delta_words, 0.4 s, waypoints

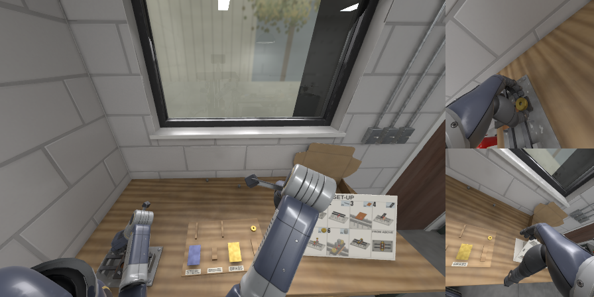R 175 404 308, 0 100 0, 31 0 95, 96, tips 15 -12 123, 21 106 124, 4 106 125, -13 107 122, -28 104 102. L -423 727 359, 0 100 1, 100 0 7, 33, tips 15 -23 124, 23 -71 125, 7 -71 126, -10 -41 66, -22 -40 59. Base. Camera 802, 0 51 86, 100 0 0

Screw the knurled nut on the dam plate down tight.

R right 0 L up 1 tipnear 1 ccw 51 open 1t500500500i501501500m500500500r500500500l500500500
